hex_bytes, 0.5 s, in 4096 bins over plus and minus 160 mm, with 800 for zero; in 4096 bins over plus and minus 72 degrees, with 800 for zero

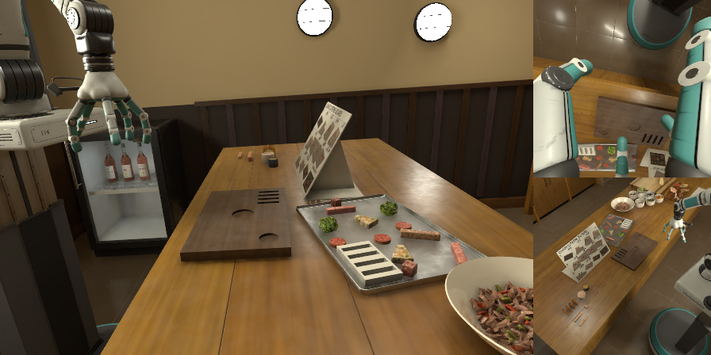R -361 127 754, -2 100 -3, 69 3 73, 131, tips 0 -74 147, 113 -37 129, 43 59 147, -43 59 147, -113 -37 129. Base. Camera 402, -2 30 95, 100 7 0

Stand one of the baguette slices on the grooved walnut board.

97BD369608387E2BE664580088F80180080080078074E7FF88074E7FF800800800800800800
